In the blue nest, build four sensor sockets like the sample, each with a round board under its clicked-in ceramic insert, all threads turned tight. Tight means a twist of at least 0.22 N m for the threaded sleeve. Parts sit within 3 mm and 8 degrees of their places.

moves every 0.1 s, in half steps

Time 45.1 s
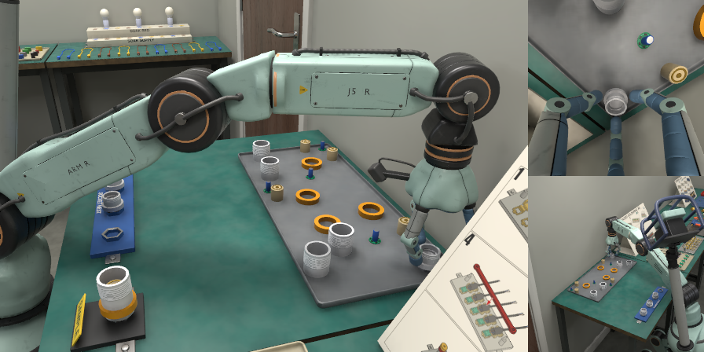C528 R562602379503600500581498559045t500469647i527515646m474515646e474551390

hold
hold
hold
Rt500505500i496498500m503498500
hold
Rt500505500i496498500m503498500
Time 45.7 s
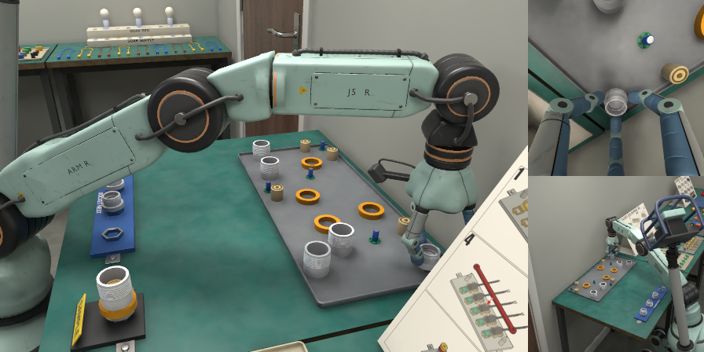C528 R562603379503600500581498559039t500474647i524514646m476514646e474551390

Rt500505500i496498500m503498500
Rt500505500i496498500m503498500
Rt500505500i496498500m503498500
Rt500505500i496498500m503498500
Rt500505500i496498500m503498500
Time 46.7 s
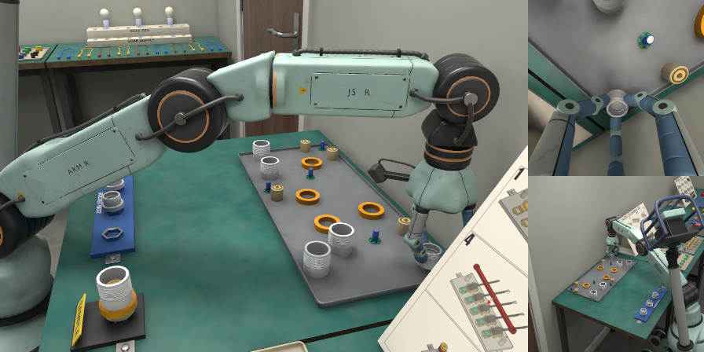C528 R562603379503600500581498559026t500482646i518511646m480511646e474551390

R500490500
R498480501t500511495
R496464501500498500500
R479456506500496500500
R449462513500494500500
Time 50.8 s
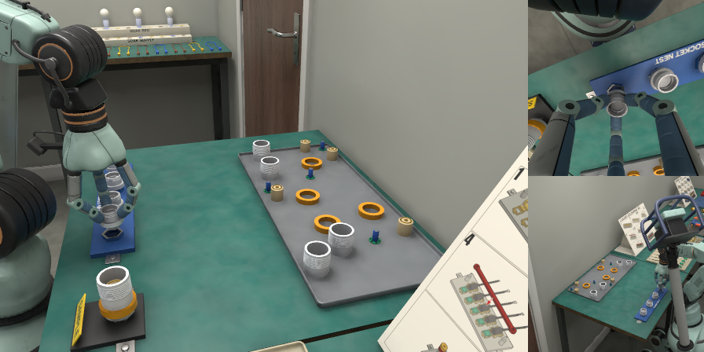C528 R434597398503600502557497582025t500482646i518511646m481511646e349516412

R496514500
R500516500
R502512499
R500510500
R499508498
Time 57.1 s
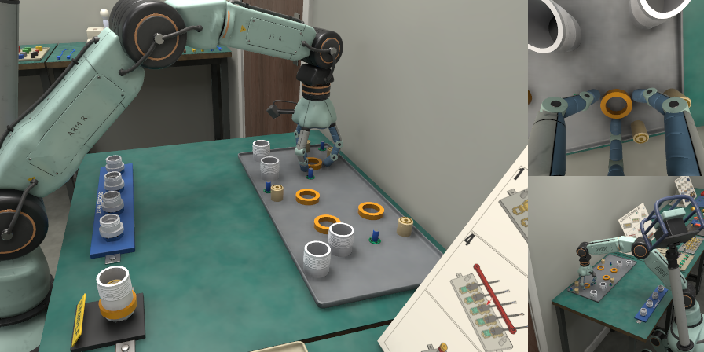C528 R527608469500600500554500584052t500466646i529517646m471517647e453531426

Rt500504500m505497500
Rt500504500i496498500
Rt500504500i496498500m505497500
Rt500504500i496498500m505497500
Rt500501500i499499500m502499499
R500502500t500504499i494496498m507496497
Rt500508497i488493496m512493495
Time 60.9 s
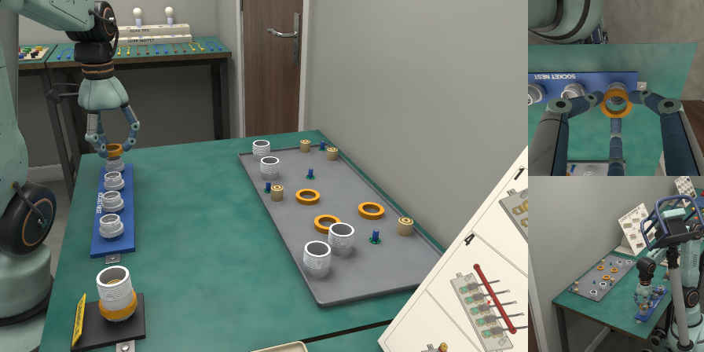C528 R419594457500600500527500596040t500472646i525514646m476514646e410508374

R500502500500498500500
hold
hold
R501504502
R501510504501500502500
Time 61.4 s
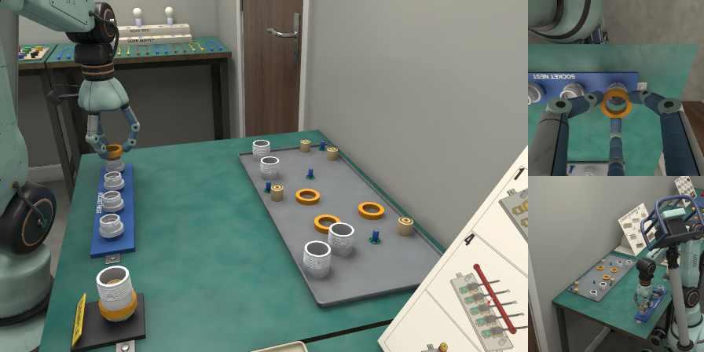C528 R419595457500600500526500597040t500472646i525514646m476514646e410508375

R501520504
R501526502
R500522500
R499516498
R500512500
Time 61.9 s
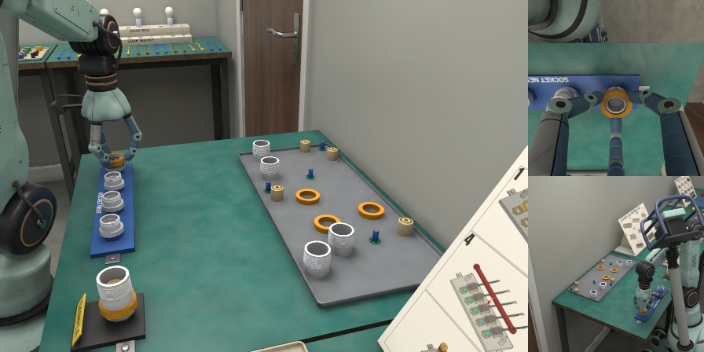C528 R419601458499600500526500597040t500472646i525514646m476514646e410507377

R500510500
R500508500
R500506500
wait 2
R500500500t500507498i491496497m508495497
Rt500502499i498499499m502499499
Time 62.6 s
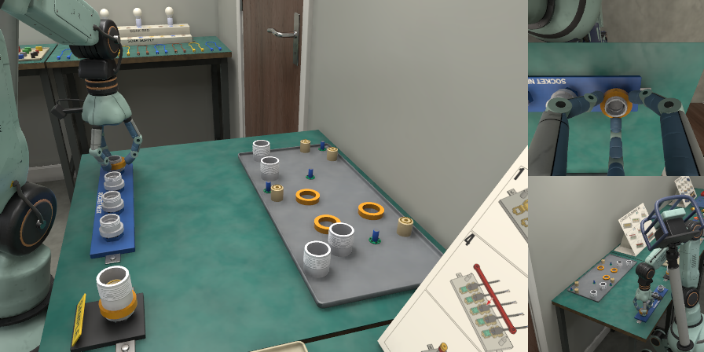C528 R419602458500600500526500597040t500472646i525514646m476514646e410507378

R500498500t500498500i501501500m499501500
R500496500t500496500i503501500m497502500
R500488500t500493500i505503500m494504500
R504478499t500491500i508505500m491505500
R519468495t500494500i506503500m493504500
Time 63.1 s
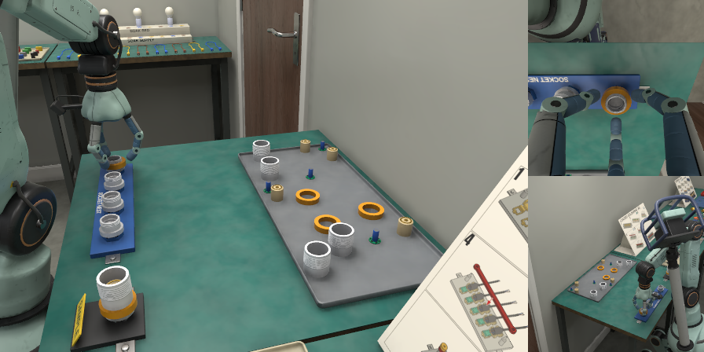C528 R419599458500600500526500597054t500464646i530517646m470517647e409507377

R540462491m496502500
R566466483
R588474478
R600480475
R603486474
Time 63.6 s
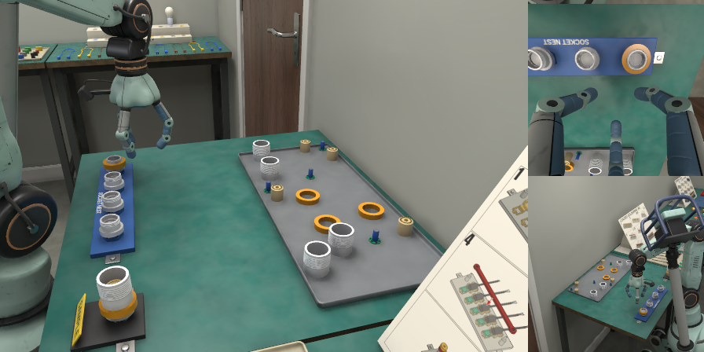C528 R438591453499600501526500597061t500461646i534519646m467519647e401506378

R603492474
R603496474
R605496473
R605498473
R605500471
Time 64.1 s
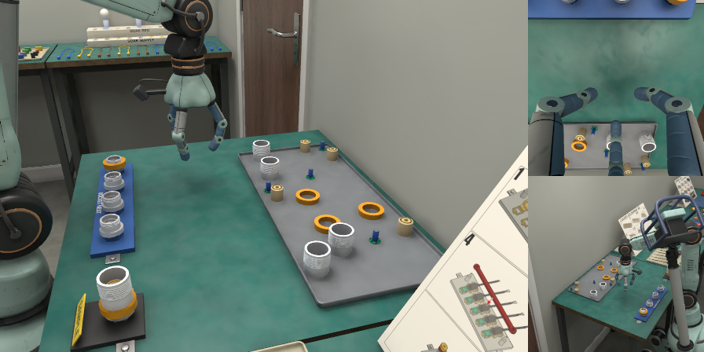C528 R467589445498600500526500597061t500461646i534519646m467519647e402504393

R605502471
R605504473
R603506474
R603508474
R603510474500502496500
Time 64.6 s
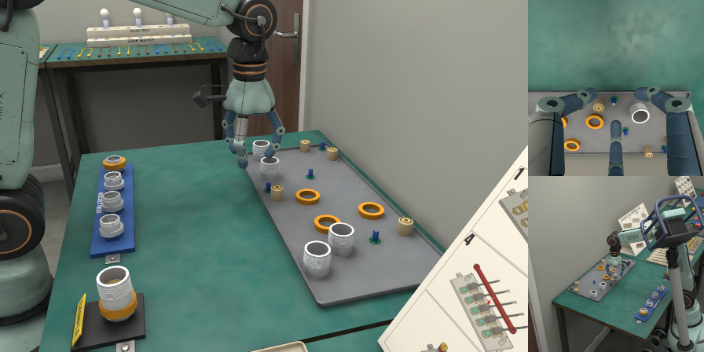C528 R495590438498600500526500597061t500461646i534519646m467519647e418507404

R600512475
R591514476499500498500
R577516482
R559516486
R539514490
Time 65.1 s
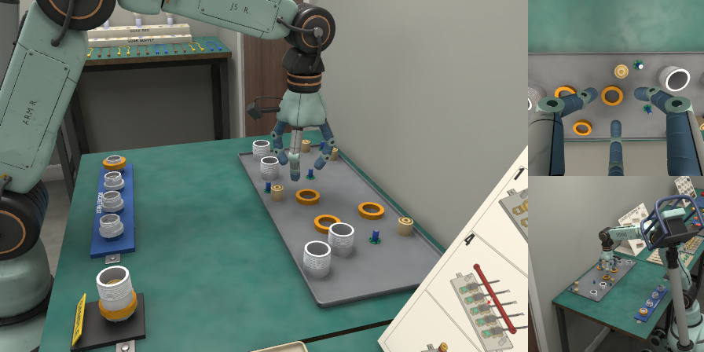C528 R517593432499600500526500597061t500461646i534519646m467519647e436515408

R525514493
R514512497
R504510500
R500506500
hold
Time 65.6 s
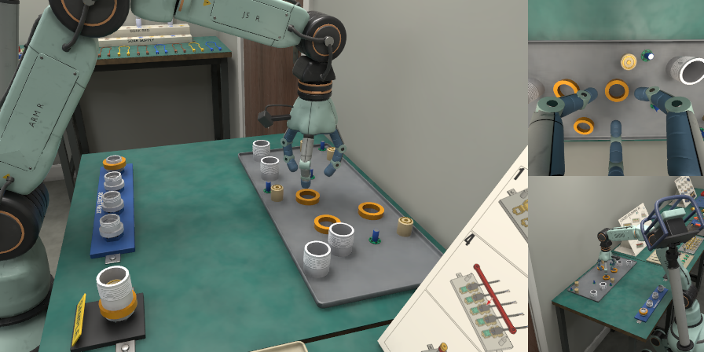C528 R521596431500600500526500597061t500461646i534519646m467519647e439517409

hold
hold
R499508503
R499518503
R501528502
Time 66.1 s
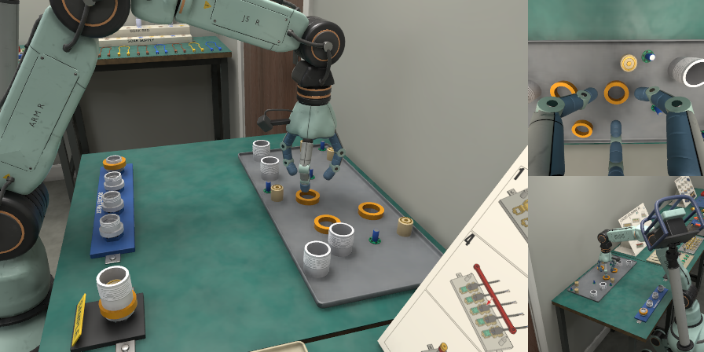C528 R521599431500600500526500597061t500461646i534519646m467519647e439517409

R500532500
R498534501
R500532500
R500526500
R500516500
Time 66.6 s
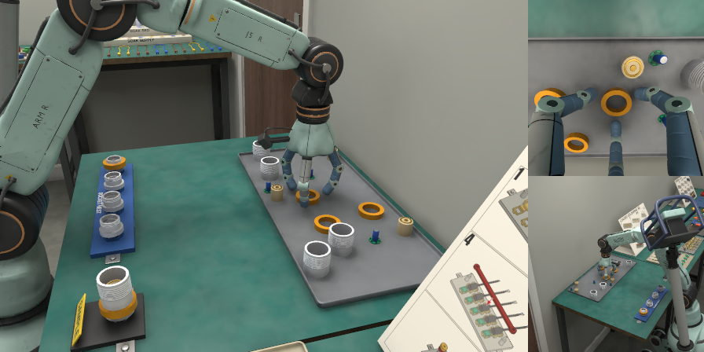C528 R521607431500600500526500597061t500461646i534519646m467519647e441518410

R500510500
R500506500
hold
hold
Rt500504500i496498500m504498500
hold
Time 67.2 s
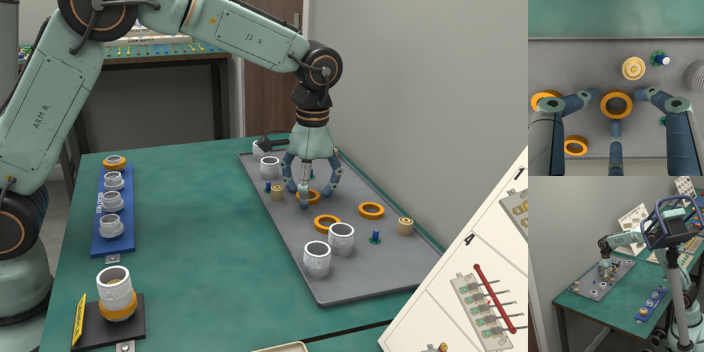C528 R521608431500600500526500597058t500463646i532518646m468519646e441518410

Rt500504500i496498500m504498500
Rt500504500i496498500m504498500
Rt500504500i496498500m504498500
Rt500504500i496498500m504498500
Rt500504500i496498500m504498500
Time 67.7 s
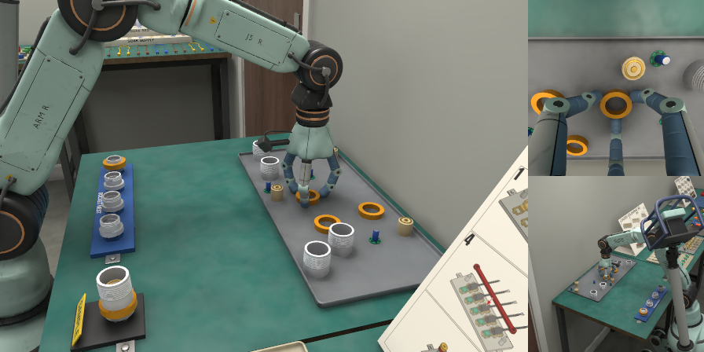C528 R521608431500600500526500597046t500469646i527515646m473516646e441518410

Rt500504500i496498500m504498500
Rt500500501i499500500m501499500
Rt500504499i494497498m506496498
Rt500508497i489494496m511493496
Rt500511495i486492494m514492494
R500498500t500510496
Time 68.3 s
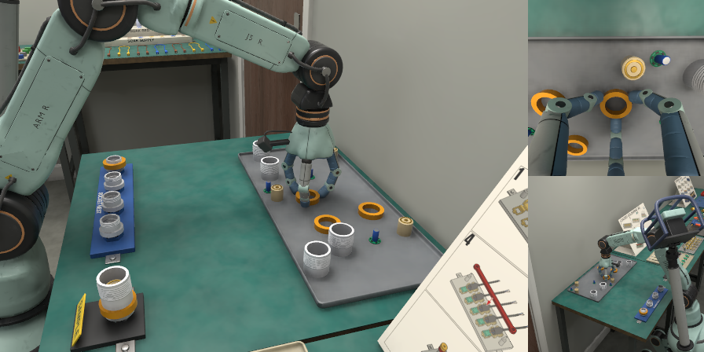C528 R521608431500600500526500597042t500471646i525514646m475515646e441518410

R500492500
R497478499
R491462499
R475454501
R450452504
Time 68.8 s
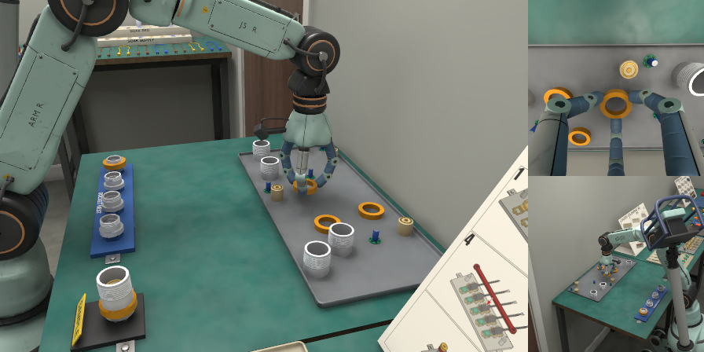C528 R518601431500600500526500597041t500472646i525514646m475515646e437516409

R425456505
R408464507
R400472508
R396478507
R396484507
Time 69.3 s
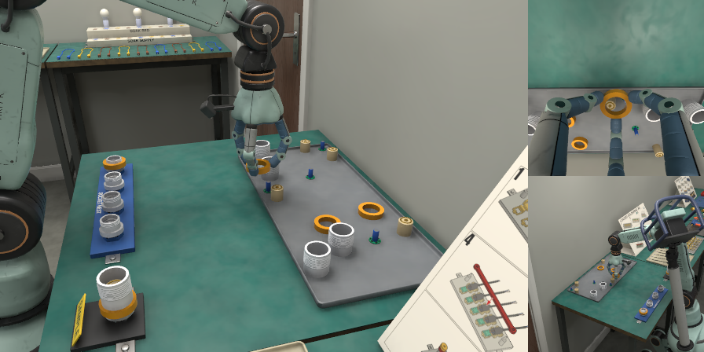C528 R494592433501600500526500596041t500472646i525514646m475515646e415506402

R398488507
R396490507
R394492508
R396496507
R396498507
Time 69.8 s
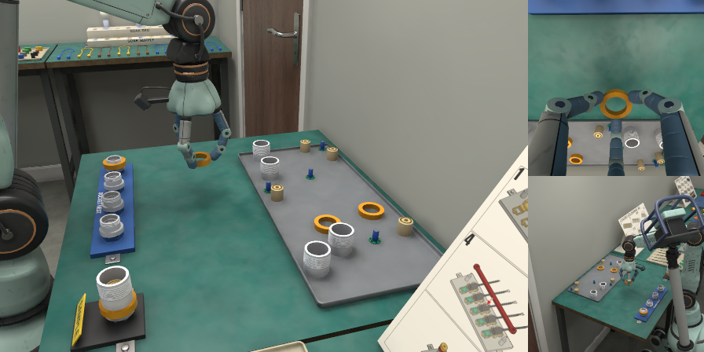C528 R465589435501600500526500596041t500472646i525514646m475515646e394504389

R393500506
R393502506
R398506507
R405508508
R417510506
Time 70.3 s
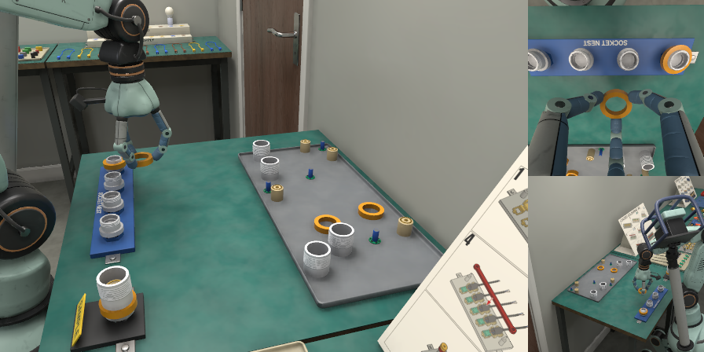C528 R437590437501600500526499596041t500472646i525514646m475515646e388508367

R431512505
R450512504
R467512504
R480512503
R490510502
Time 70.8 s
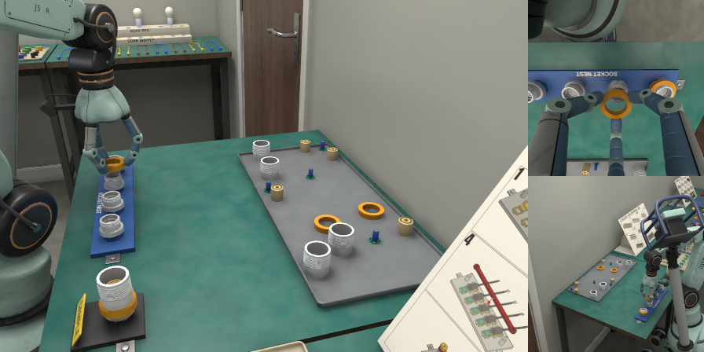C528 R425594438501600500526499596041t500472646i525514646m475515646e395512358

R498508501499500503500
R500504500
hold
hold
hold
R499506503
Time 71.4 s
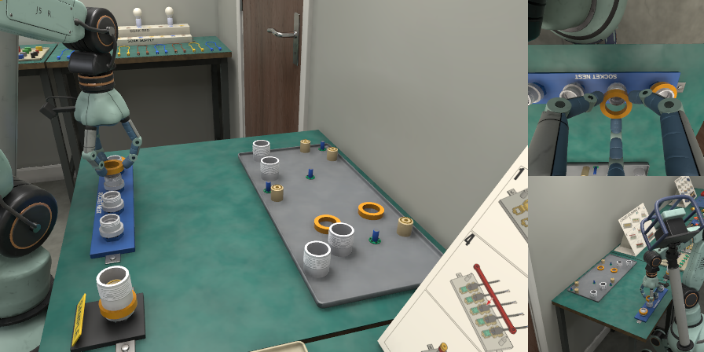C528 R424595438499600500526500596041t500472646i525514646m475515646e395512359

R499510503
R501518502i487494495m512492495
R501526502
R500524500
R500516500
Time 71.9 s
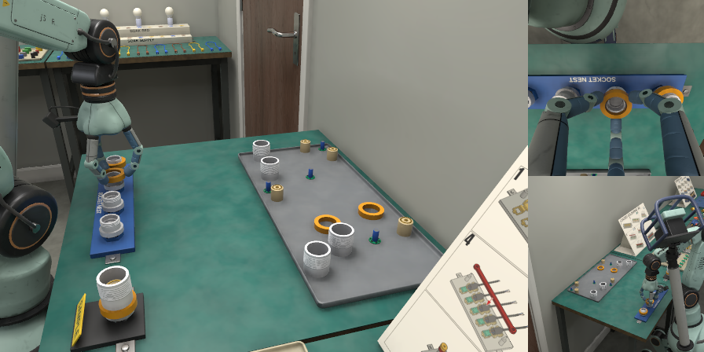C528 R424600438499600500526500596041t500472646i525514646m475514646e395511361

R500512500
R500510500
R499506498
R499504498
R500502500
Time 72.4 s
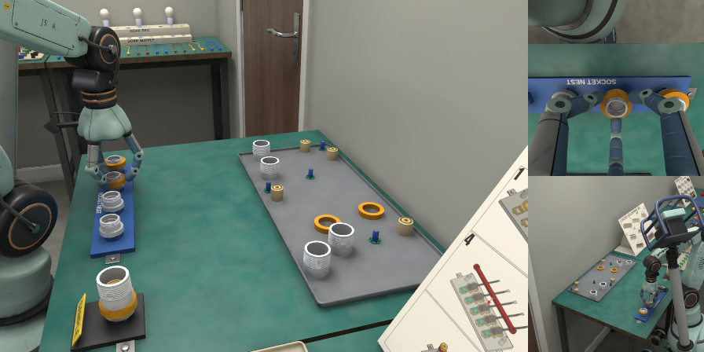C528 R424602438499600500526500596041t500472646i525514646m475514646e395510362

hold
hold
Rt500505499i493496498m506496498
R500500500t500501500i499500500m501500500
R500498500t500498500i502501500m498501500
R500496500t500496500i503502500m497502500
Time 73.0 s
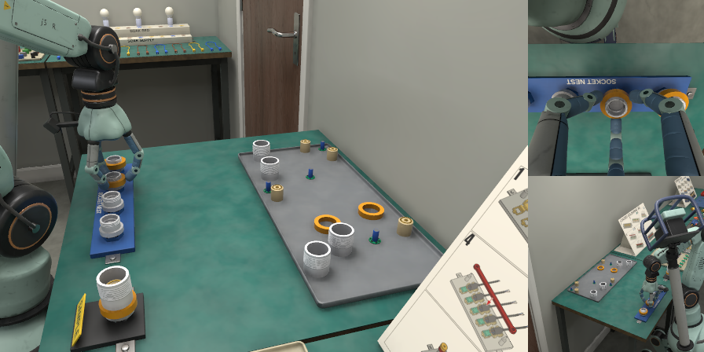C528 R424602438499600500526500596045t500470646i526515646m474515646e395510362

R500488500t500492500i507504500m493504500
R504478500t500492500i507504500m493504500
R520470497500504500500t500495500i505503500
R540464493500508500500
R567468490500512500500
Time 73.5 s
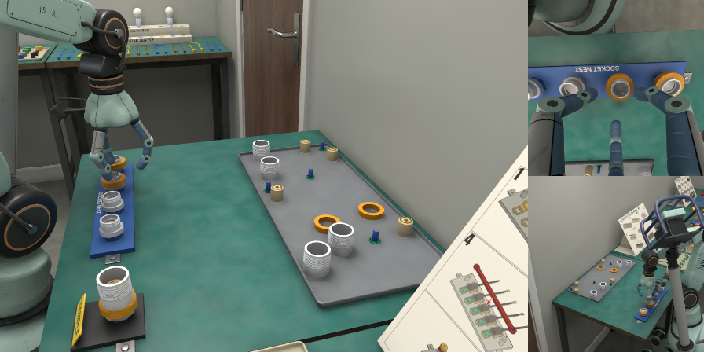C528 R429595437499600500529500596061t500462646i533519646m467519646e391510362

R589476488499514498500
R599482486499516498500
R605488484499516498500
R605492484499516498500
R603494485499516498500
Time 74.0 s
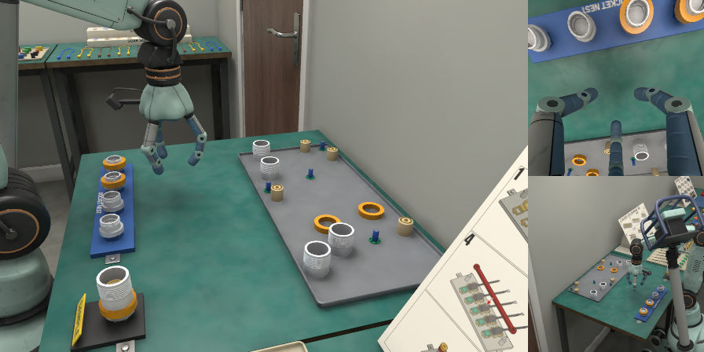C528 R458590433499600500544500590061t500462646i533519646m466520646e388505384

R604494482499514498500
R604496482499514498500
R605500484499516498500
R603502485499516498500
R605502484499516498500
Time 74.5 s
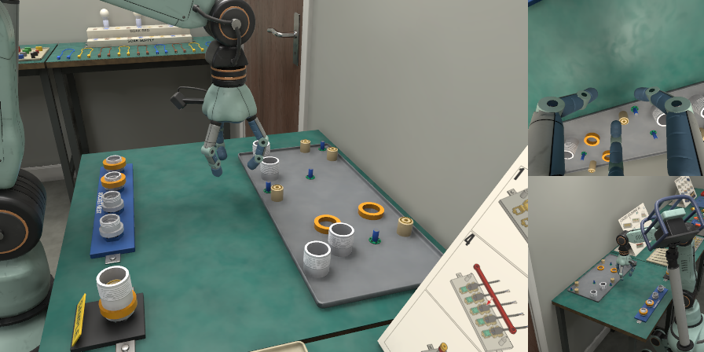C528 R486589428499600500557500583061t500462646i533519646m466520646e406505399

R603502485499516498500
R603502485499516498500
R605504484499516498500
R605506484499516498500
R605506484499516496500
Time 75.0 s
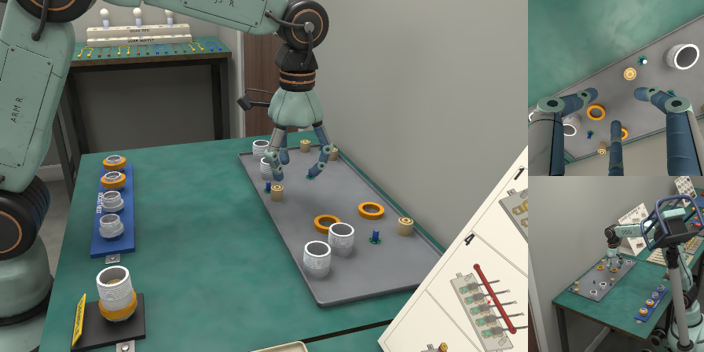C528 R515590423499600500568501573061t500462646i533519646m466520646e430512406

R603508485499514498500
R601510485499514498500
R598512487499516498500
R589512488501516497500
R575514489501516497500
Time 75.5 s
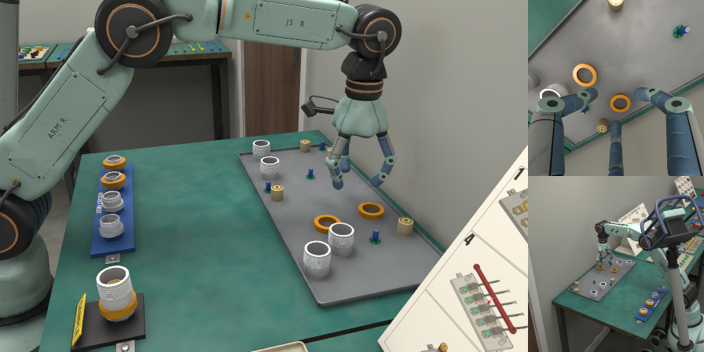C528 R541592419499600500578500562061t500462646i533519646m466520646e454527407

R557514491499516498500
R538512494499514498500
R526512495499514498500
R514510497499512498500
R504508500500510500500
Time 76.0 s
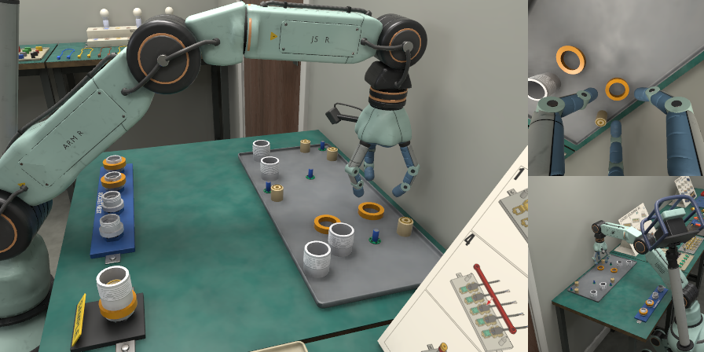C528 R549596418500600500586500551061t500462646i533519646m466520646e463536407

R501506502
R500504500500502500500
hold
hold
R499508503
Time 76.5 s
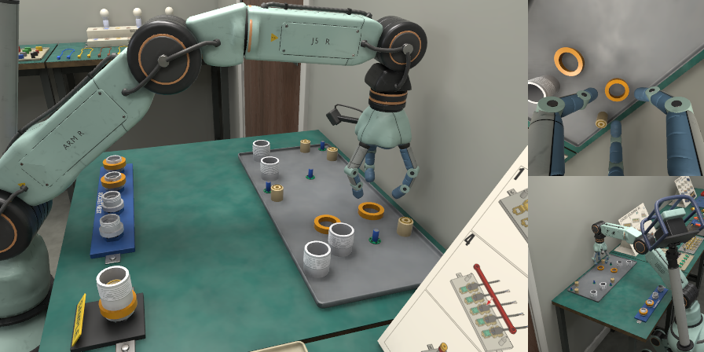C528 R549597418500600500587500550061t500462646i533519646m466520646e463536407

R499518503
R499526503
R498532501
R500534500
R500532500
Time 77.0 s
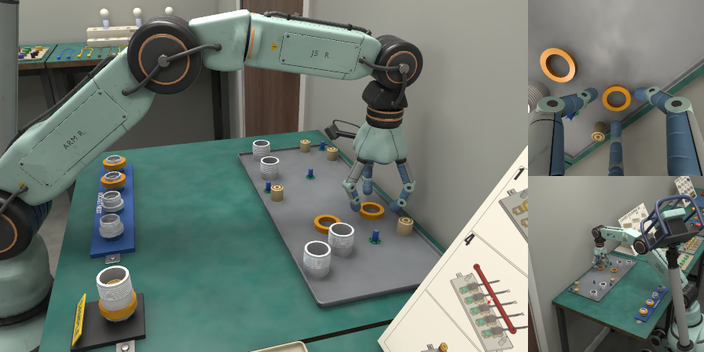C528 R549604418500600500587500550061t500462646i533519646m466520646e463536407

R500526500
R500516500
R500510500
R500506500
hold
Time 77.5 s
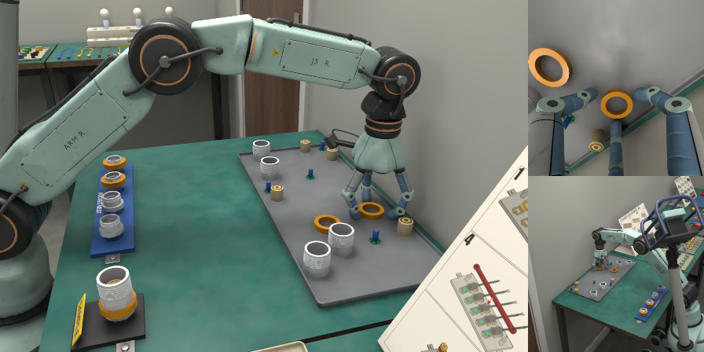C528 R549608418500600500587500550061t500462646i533519646m466520646e464537408

hold
Rt500504500i496498500m504498500
hold
Rt500505500i496498500
Rt500504500i496498500m504498500
Rt500504500i496498500m503498500
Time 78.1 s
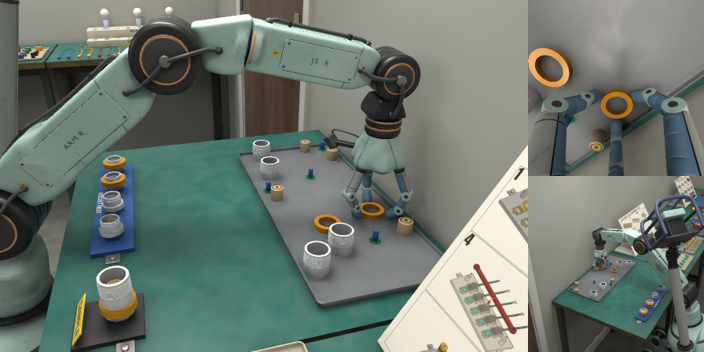C528 R549608418500600500587500550050t500468646i528516646m470517646e464537408

Rt500504500i496498500m503498500
Rt500504500i496498500m503498500
Rt500504500i496498500m503498500
Rt500504500i496498500m503498500
Rt500499500i501500500m500499500
Rt500504499i495496498m504497499
Rt500508497i490493496m510494497
Rt500512496i486491494m514492495
Rm513493495
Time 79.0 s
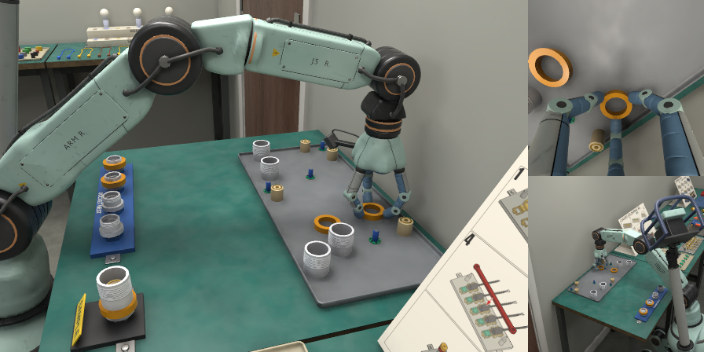C528 R549608418500600500587500550040t500472646i524514646m475515646e464537408

R500498500
R500492500
R496478501500498500500i487493495
R487464500500494500500
R468458499500490500500
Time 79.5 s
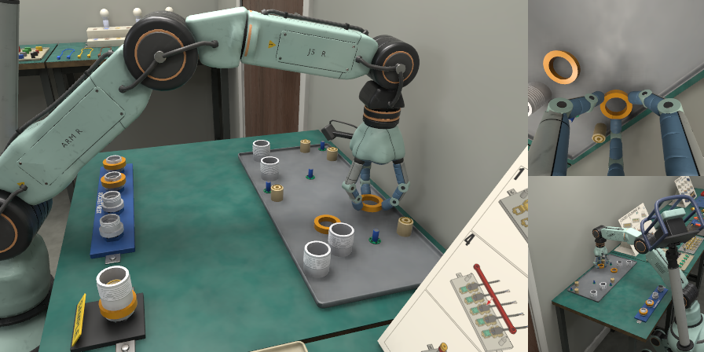C528 R547602418500600500585500553040t500473646i524514646m475515646e462535407

R444458500500488500500
R423464501500486500500
R408468500500484500500
R399474499500484500500
R397480500501484502500
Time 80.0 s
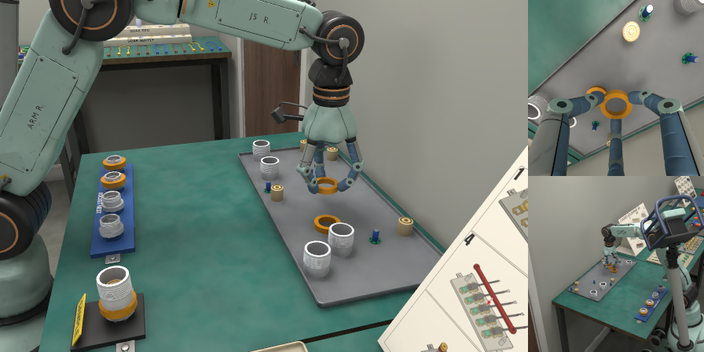C528 R524594418501600500577499564040t500473646i524514646m475515646e441518406

R397482500501484502500
R399486499499486503500
R397488498499486503500
R397490500501484502500
R397492500501484502500
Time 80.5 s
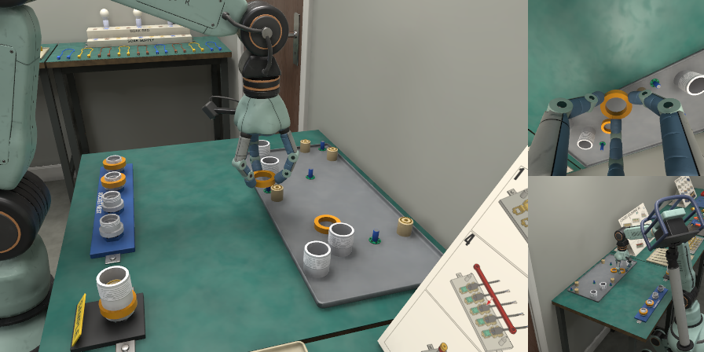C528 R495591418501600500566499575040t500473646i524514646m475515646e415507402

R397492500501484502500
R397494498499484503500
R399496499499486503500
R397496500501486502500
R397498500501484502500
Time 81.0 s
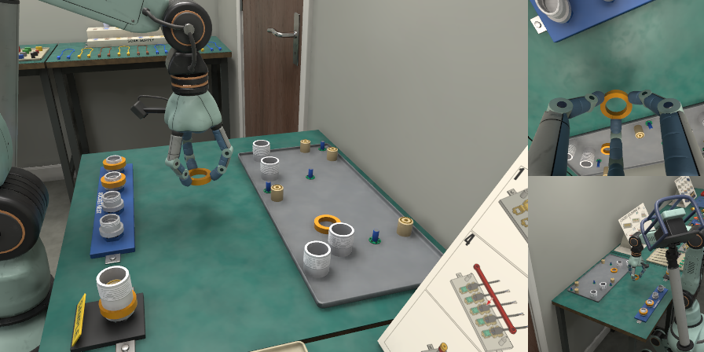C528 R467590418501600500555499584040t500473646i524514646m475515646e389504395

R399500499501484502500
R400502501499484503500
R400504501499484503500
R406504499501484502500
R416506499501486502500
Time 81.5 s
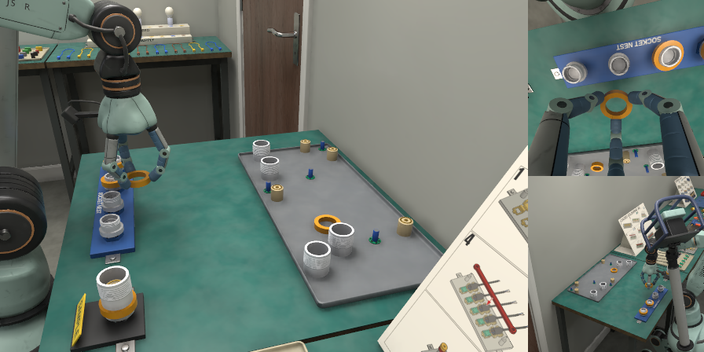C528 R440591418501600500541499591040t500473646i524514646m475515646e367509378

R434508501501486502500
R451510501501484502500
R468510501499484503500
R481510501499486503500
R492510501500490500500
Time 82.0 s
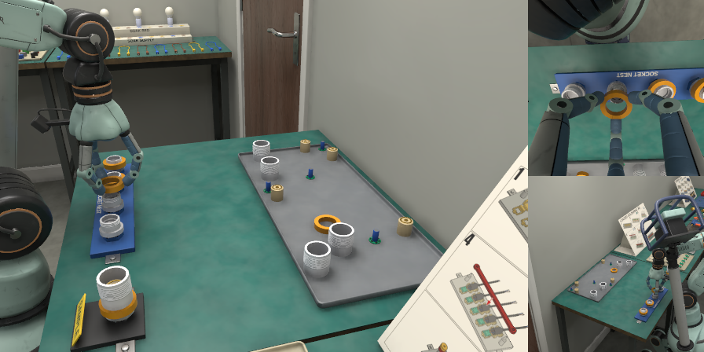C528 R430594418500600500529500596040t500473646i524514646m475515646e365515363

R498506501500492500500
R500502500
R501502502
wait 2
Ri488492495
hold
R499502498
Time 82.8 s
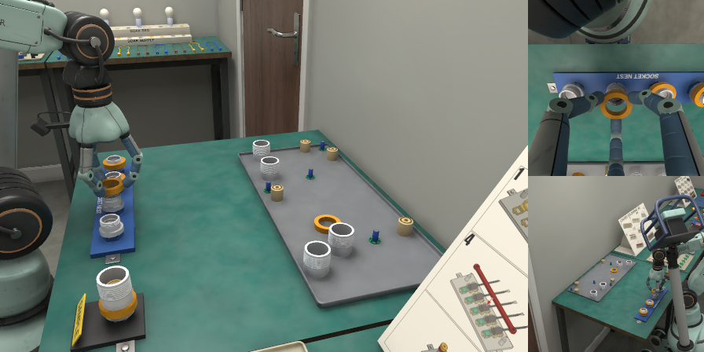C528 R429595418500600500526500597040t500473646i524514646m475515646e365515362

R497506499
R498514501
R500522500
R500524500
R500518500
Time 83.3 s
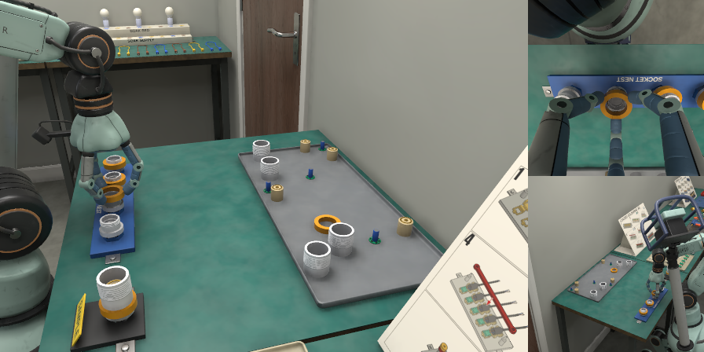C528 R429599418500600500526500597040t500473646i524514646m475515646e365514364

R500514500
R500512500
R500508500
R500506500
hold
